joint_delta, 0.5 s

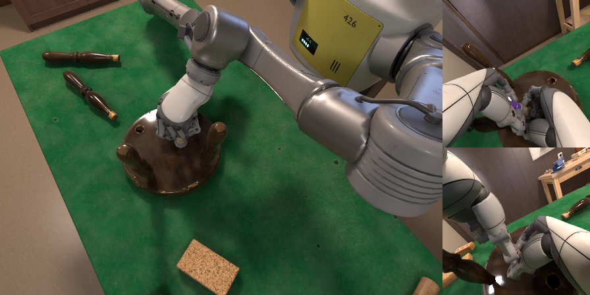R joints 62 49 -52 132 -156 73 -42, 574 13 57, 36 81 -47, 91 -40 0, 6, tips 17 35 122, 18 66 124, 7 49 68, -11 47 60. L joints 107 43 -88 126 72 -90 122, 571 10 85, 0 0 -100, -96 -28 0, 7, tips 17 -35 122, 18 -67 124, 7 -49 68, -11 -46 60. Torso joints 579. Camera 698 327 640, -29 -37 -88, -83 56 4

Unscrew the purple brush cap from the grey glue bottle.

R501499500499501501499494t505531485i506471481m500500500r500500500 L503504493503495514489508t499506500i499494499m500501511r500503510
